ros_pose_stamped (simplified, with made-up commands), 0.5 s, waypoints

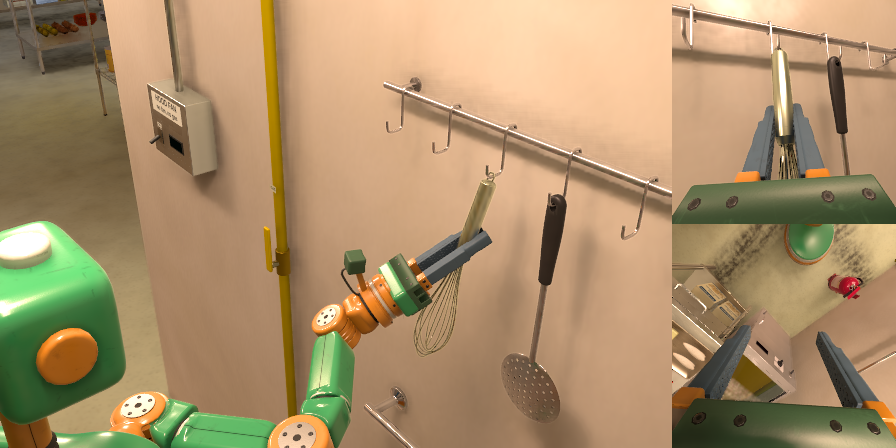R 337 -183 1354, 0 0 -100, 0 100 0, 80. L 477 406 1470, 80 31 52, 36 -93 1, 18. Camera 420 -454 1954, -13 87 -48, 99 14 -2
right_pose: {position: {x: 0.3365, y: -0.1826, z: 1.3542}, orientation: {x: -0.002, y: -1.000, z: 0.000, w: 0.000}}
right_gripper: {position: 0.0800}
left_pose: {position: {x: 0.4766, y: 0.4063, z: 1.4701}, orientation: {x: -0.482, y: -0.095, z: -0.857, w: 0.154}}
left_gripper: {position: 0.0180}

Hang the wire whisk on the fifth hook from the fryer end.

right_pose: {position: {x: 0.3369, y: -0.1817, z: 1.3544}, orientation: {x: -0.001, y: -1.000, z: -0.001, w: 0.000}}
left_pose: {position: {x: 0.4518, y: 0.3913, z: 1.4834}, orientation: {x: -0.606, y: -0.129, z: -0.778, w: 0.103}}
left_gripper: {position: 0.0000}
